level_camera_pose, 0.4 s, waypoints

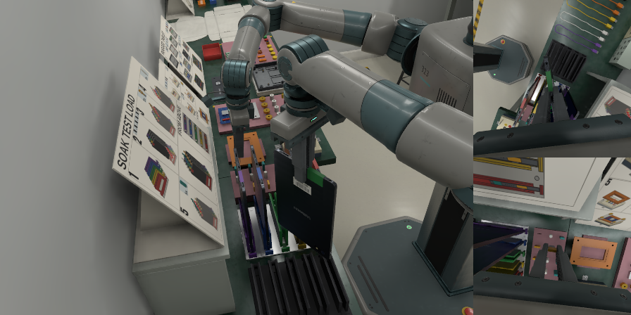R -74 740 885, -8 100 -1, -14 0 99, 20. L 79 560 577, 0 100 0, -75 0 -66, 7. Camera 893, -7 65 75, 99 11 0
R482685471492600499486500599020 L520640394500600500425500434007

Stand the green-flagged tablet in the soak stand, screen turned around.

R481685472492600499486500599000 L507644427500600500401500486000
